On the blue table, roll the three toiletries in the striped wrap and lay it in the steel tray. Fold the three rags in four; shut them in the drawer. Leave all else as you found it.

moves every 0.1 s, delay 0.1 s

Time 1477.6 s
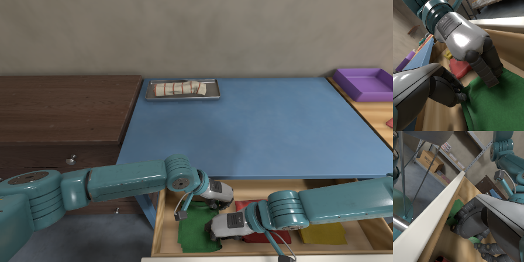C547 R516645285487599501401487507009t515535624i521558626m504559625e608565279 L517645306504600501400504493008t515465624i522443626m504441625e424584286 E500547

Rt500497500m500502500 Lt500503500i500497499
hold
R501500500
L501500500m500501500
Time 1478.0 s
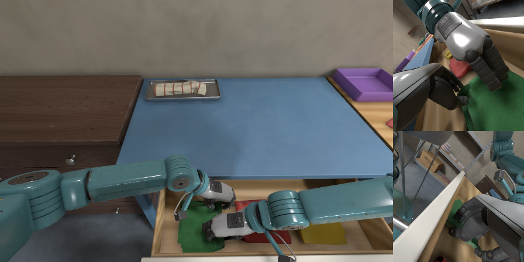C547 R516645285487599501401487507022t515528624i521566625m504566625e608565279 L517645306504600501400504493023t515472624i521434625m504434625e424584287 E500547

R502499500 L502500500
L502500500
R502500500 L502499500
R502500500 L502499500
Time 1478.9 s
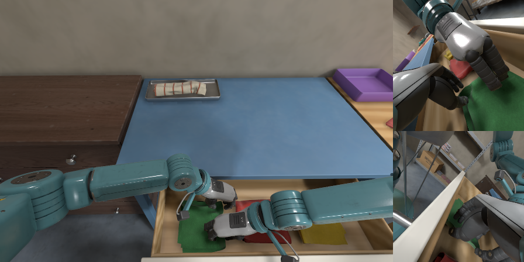C547 R517645285487599501401487507022t515528624i521566625m504565625e609564279 L519645306504600501400504493022t515472624i521434625m504435625e425584287 E500547

hold
R505498501t500497500i500503500m500504500 L505499500
R510494501t500491500i500509500m500509500 L510496500499500500500
R511487500t500492500 L511488501
R509481500499501499500 L508481501
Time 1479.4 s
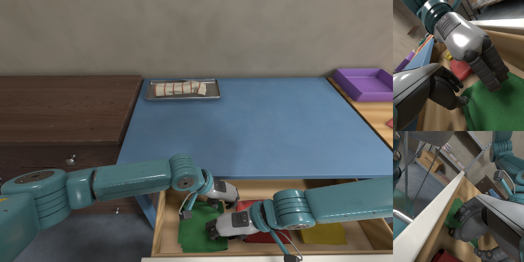C547 R519644285487599501401487507029t515525624i521569625m504570625e611562278 L521644306504600500400504493022t515472624i521434625m504435625e427584287 E500547

R506478500 L503477500
R504477500 L497475499500500498500e491489506
R503476500500501501500 L492475499500499497500
R503476501 L490475500500499497500
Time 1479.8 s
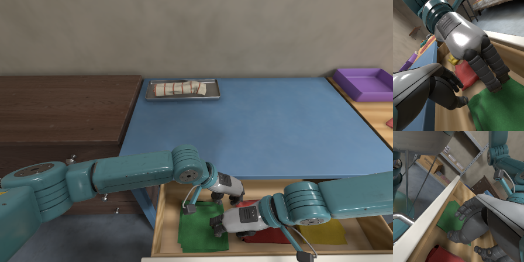C547 R522635285488599500401488508040t515520624i521574625m504574625e614555278 L522635306505600500400504493022t515472624i521434625m504435625e426581290 E500547

R503477501 L489476499500499497500
R503478501500501500500 L489476499501499497500
R503478500e506483497 L489476500501499496500
R503477501500502501500e506482496 L489476500500498496500
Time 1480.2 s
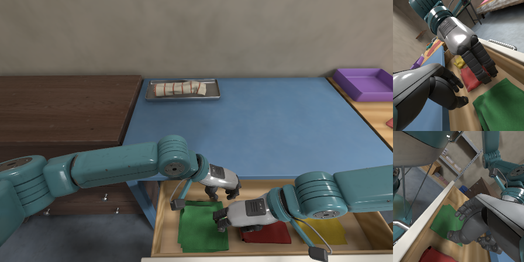C547 R524625285487599501401487509040t515520624i521575625m504574625e617548276 L518624306509600501401509492022t515472624i521434625m504435625e419577290 E500547

R505479504500503502500 L486478502500496497500
R507482508501505502500 L484481504500495497500
R510486512501507503500 L482484506501493497500
R512488515501509504500 L480487508501490497500
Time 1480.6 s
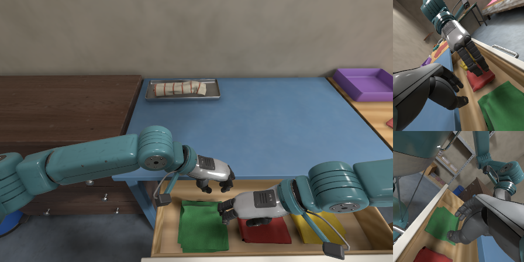C547 R526616287485599502402485514040t515520624i521575625m504574625e621542272 L512615307514599502402515487022t515472624i521434625m504435625e411574289 E500547

R513488516501510504500 L479487509501489496500
R513488516501510504500 L478487509501490496500
R513488516501510504500 L478487509501490497500
R513489517502510504500 L479487509501489497500
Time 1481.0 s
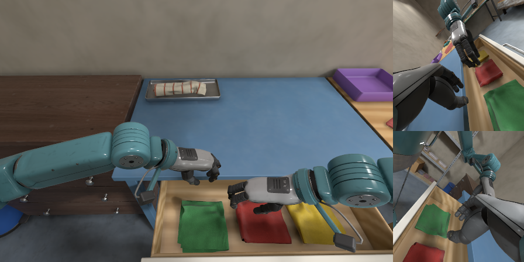C547 R531610294480598506406479527040t515520624i521575625m504574625e626540264 L504609311519598506406520473022t515472624i521434625m504435625e402573284 E500547

R512489517502509504500 L479488509501489497500
R512488516501509504500 L479488509501489497500
R513489516501510504500 L478488509501490497500
R512490516502510505500 L478489508501490497500
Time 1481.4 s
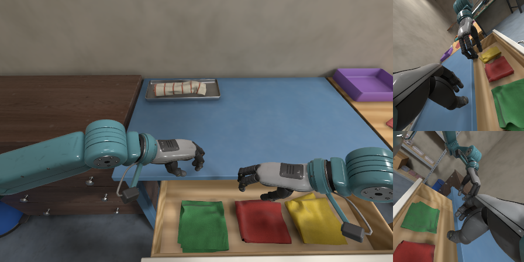C547 R536605301475596511412473539040t515520624i521575625m504574625e629539257 L495603315522597511413525458022t515472624i521434625m504435625e394572279 E500547

R510493515503509505500 L477492509501490498500
R509495515504509504500 L476494509501489498500e484493486
R509496516504510504500 L476495509502489498500e484492485
R508496515504510505500 L476495509502490499500
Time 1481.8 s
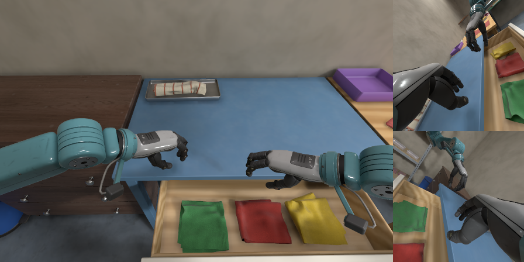C547 R540602308471594519421465550040t515520624i521575625m504574625e631541252 L485599319524596516421529446022t515472624i521434625m504435625e387569273 E500547

R508496515504509505500 L476495509502490499500
R509496516504509504500 L476495508501490499500
R508496516504510504500 L476495508501489499500
R508496515505510505500 L476495509502489499500
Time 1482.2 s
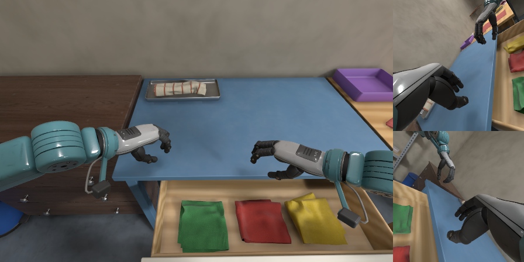C547 R544600315468590528431457558040t515520624i521575625m504574625e632545248 L475597323523595522431532435022t515472624i521434625m504435625e381567267 E500547

R508496515505509505500 L476496509502490498500
R508496515504509504500 L476495509502490498500
R508496516504510504500 L476495509501489499500
R508496515504509505500 L477495509501490499500
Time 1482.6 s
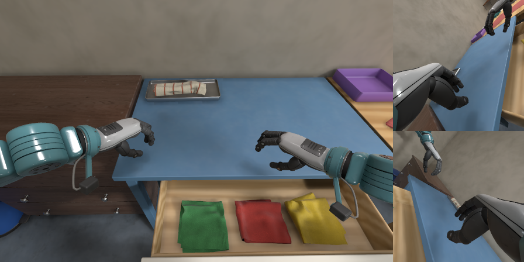C547 R547599321467586538442449564040t515520624i521575625m504574625e632549246 L464595327522594528442535426022t515472624i521434625m504435625e376564260 E500547

R506497512503507504500 L481496507501492499500
R504498509503506502500 L486497505501494499500
R502499505 L493499502
L498500501
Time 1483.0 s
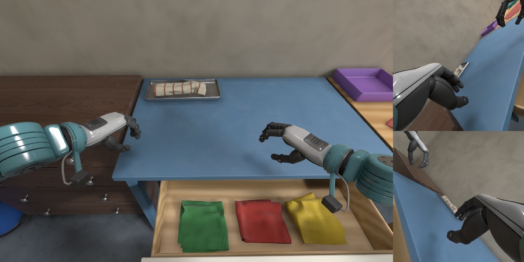C547 R550597327467582546452443567040t515520624i521575625m504574625e632553245 L456593330519593531452537420022t515472624i521434625m504435625e373562256 E500547

R500500500500500501500 L500500500
hold
R500500500500500500500
hold
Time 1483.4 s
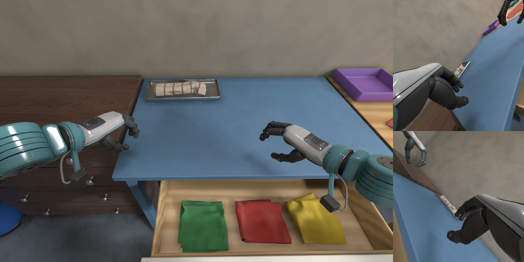C547 R550597327467582547454443567040t515520624i521575625m504574625e632553245 L455593330519593532453537420022t515472624i521434625m504435625e373562256 E500547

L500500500500499500500
hold
hold
hold
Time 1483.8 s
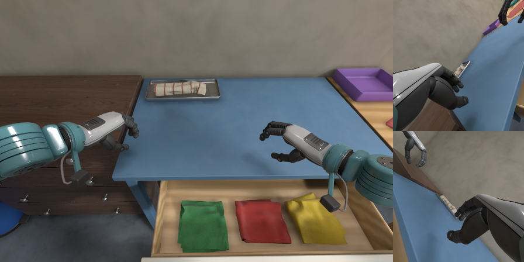C547 R550597327467582547453443567040t515520624i521575625m504574625e632553245 L455593330519593532454537420022t515472624i521434625m504435625e373562256 E500547

hold
L501500500
L501501500
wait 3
E493507
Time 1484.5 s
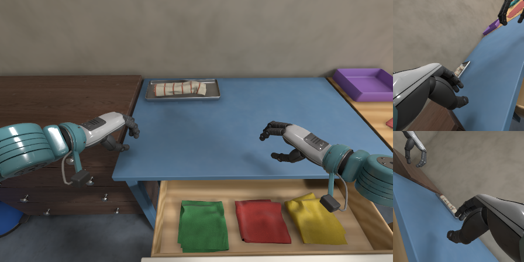C547 R550597327467582547453443567040t515520624i521575625m504574625e632553245 L456593330519593532454537420022t515472624i521434625m504435625e373562256 E500547

E476527
E458548
E453554
E465540
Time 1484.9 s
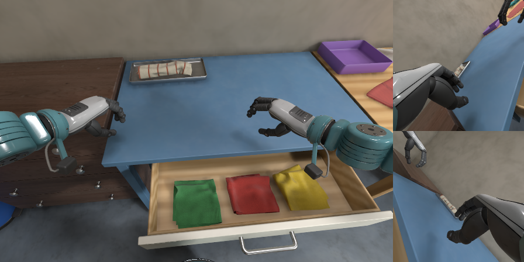C554 R539595334462582543446443562040t515520624i521575625m504574625e630551261 L445591327515593534463537415022t515472624i521434625m504435625e371560244 E494554

hold
hold
hold
hold
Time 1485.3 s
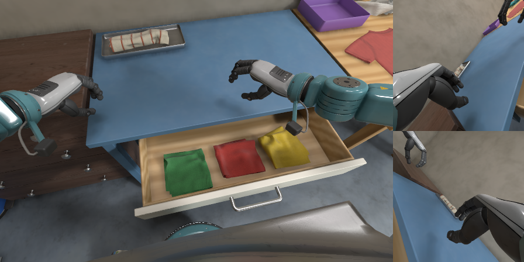C560 R530593339458582539441443557040t515520624i521575625m504574625e627549275 L436589323512593535471537412022t515472624i521434625m504435625e371558233 E488560

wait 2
B499500500
B493500500
B481499500
B467499501
B455500501
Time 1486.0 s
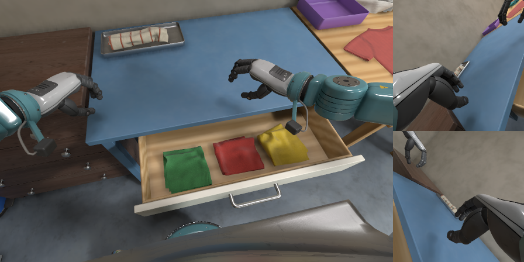C560 R530593339458582539441443557040t515520624i521575625m504574625e627549274 L436590322512593535471537412022t515472624i521434625m504435625e371558233 E488560

B447500501
B441500501
B439500501
B440499501
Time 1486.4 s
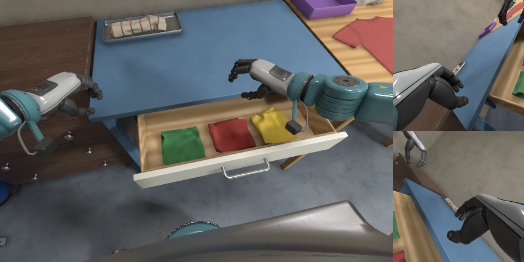C560 R529593339458582539441443557040t515520624i521575625m504574625e627549275 L436590323512593535471537412022t515472624i521434625m504435625e371558233 E488560

B444499501
B451500501
B461500501
B473500501
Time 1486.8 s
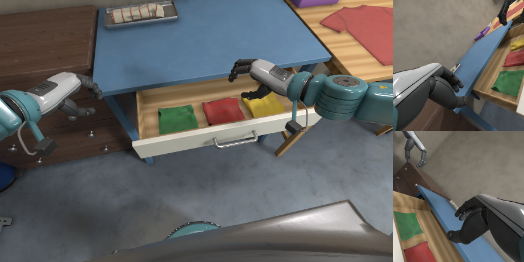C560 R529593339458582539441443556040t515520624i521575625m504574625e626549275 L436589323512593535471537412022t515472624i521434625m504435625e371558234 E488560

B487500500
hold
hold
hold
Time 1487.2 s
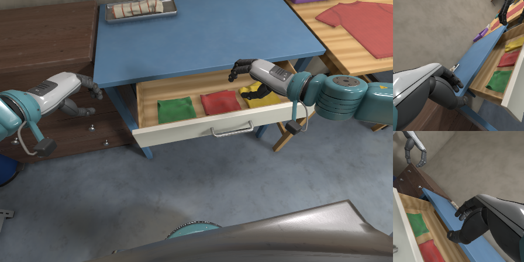C560 R529593339458582539441443557040t515520624i521575625m504574625e626549275 L436589323512593535471537412022t515472624i521434625m504435625e371558234 E488560

hold
hold
hold
R501505496501502501500t500499500i500501500m500501500
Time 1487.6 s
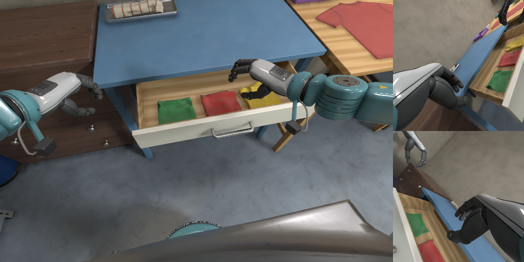C560 R529593339458582539441443557040t515520624i521575625m504574625e626549275 L436589323512593535471537412022t515472624i521434625m504435625e371558233 E488560

R502509490502505502500
R504514484504508503500
R504517481506509503500
R504518480506510504500
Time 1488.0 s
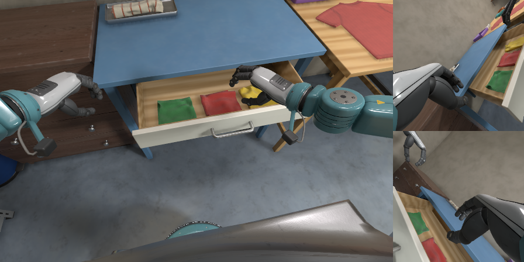C560 R531596336459580544446440559041t515519624i521575625m504575625e627552272 L436589323512593535471537412022t515472624i521434625m504435625e371558233 E488560

R504518480506511505500
R505518479506511504500
R505519479506510504500
R504520481506510504500
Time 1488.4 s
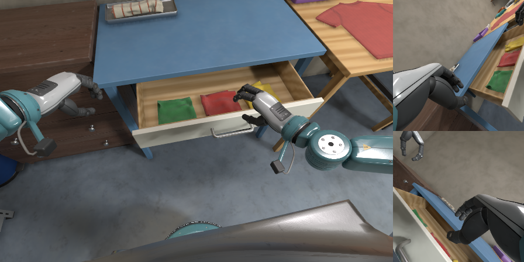C560 R532604327462573557459431560041t515519624i521575625m504575625e627560267 L436589323512593535471537412022t515472624i521434625m504435625e371558233 E488560

R503522483506510504500
R502523486507510503500
R501526489507510502500
R500527491507511502500
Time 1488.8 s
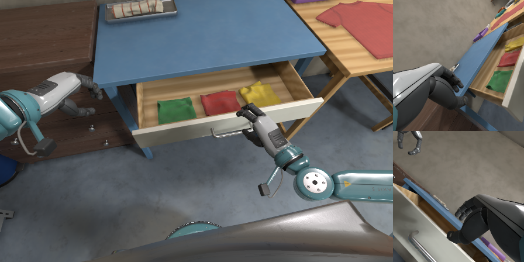C560 R534613320467565569472424558041t515519624i521575625m504575625e623571262 L436589323512593535471537412022t515472624i521434625m504435625e371558233 E488560

R499527491507511502500e479532490
R499527491507510502500
R499526493507509502500
R499522494505508502500
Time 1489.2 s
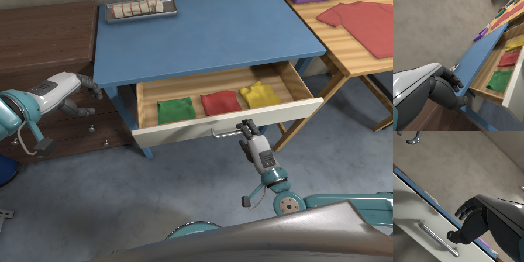C560 R534624317477556580484417553041t515519624i521575625m504575625e614585257 L436589323512593535471537412022t515472624i521434625m504435625e371558233 E488560

R500516495504506502500
R500508497
R500503499500501500500
hold
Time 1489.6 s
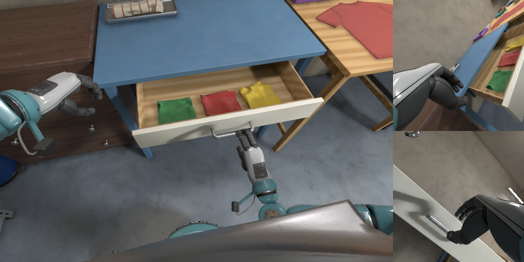C560 R534630315483550585490413549041t515519624i521575625m504575625e608592254 L436589323512593535471537412022t515472624i521434625m504435625e371558233 E488560

hold
R499501503
R499503506
R498506510
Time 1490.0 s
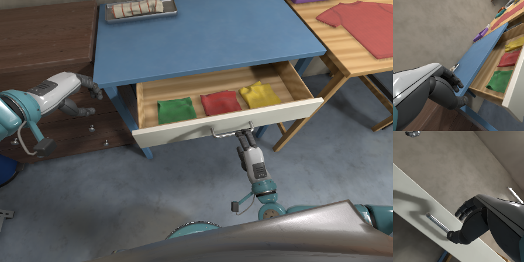C560 R534631315483550585490413549041t515519624i521575625m504575625e608592254 L436589323512593535471537412022t515472624i521434625m504435625e371558233 E488560

R498508512
R497508514
R497508514
R497508513
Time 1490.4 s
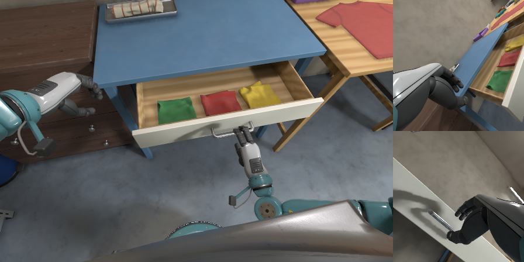C560 R533634320483550585490413549041t515519624i521575625m504575625e605593256 L436589323512593535471537412022t515472624i521434625m504435625e371558233 E488560

R498507513
R498506511
R499505508
hold
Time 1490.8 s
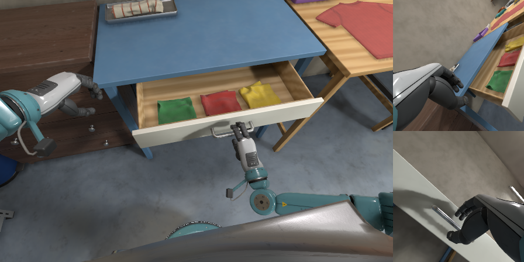C560 R532637326483550585490413549041t515519624i521575625m504575625e602595258 L436589323512593535471537412022t515472624i521434625m504435625e371558233 E488560

hold
hold
Rt500505500i500495500m500495500
hold
Ri500495500m500495500
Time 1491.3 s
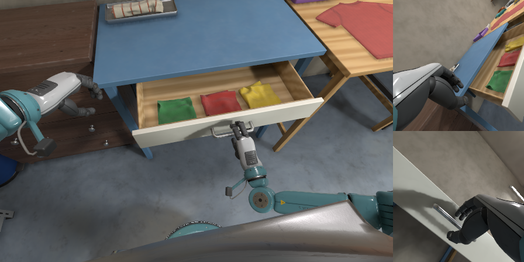C560 R532637327483550585490414549039t515520624i521574625m504574625e602595258 L436589323512593535471537412022t515472624i521434625m504435625e371558233 E488560

Rt500504500i500495500m500495500
Ri500495500m500495500
Rt500503500i500495500m500495500
Rt500504500i500495500m500495500
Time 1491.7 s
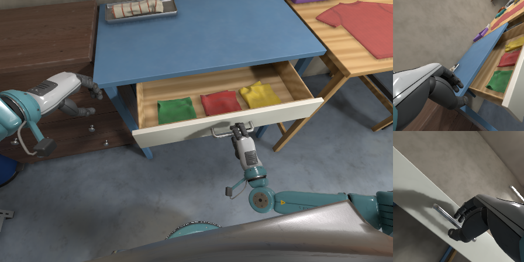C560 R532637327483550585490414549027t515525624i521567625m504567625e602595258 L436589323512593535471537412022t515472624i521434625m504435625e371558233 E488560

Rt500504500i500495500m500495500
Rt500504500i500495500m500495500
Rt500504500i500495500m500495500
Rt500504500i500495500m500495500
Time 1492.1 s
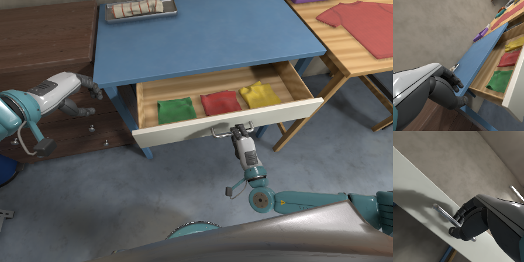C560 R532637327483550585490414549017t515529624i521561625m504561625e602595258 L436589323512593535471537412022t515472624i521434625m504435625e371558233 E488560

Rt500504500i500495500m500495500
Rt500504500i500494500m500499500
Rt500504500i500500499
Rt500505498i500495498m500496498
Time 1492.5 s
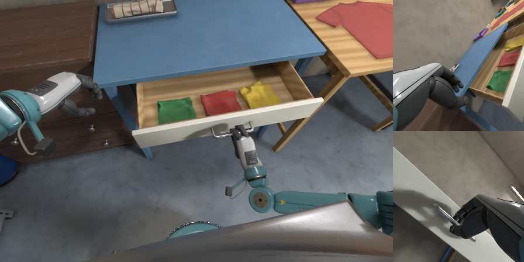C560 R532637327483550585490413549008t515533624i521557626m504557626e602595258 L436589323512593535471537412022t515472624i521434625m504435625e371558233 E488560

Rt501517494i499487495m500492497
Rt503526488i498480491m501488494
Rt503529486i498479490m501488494
hold
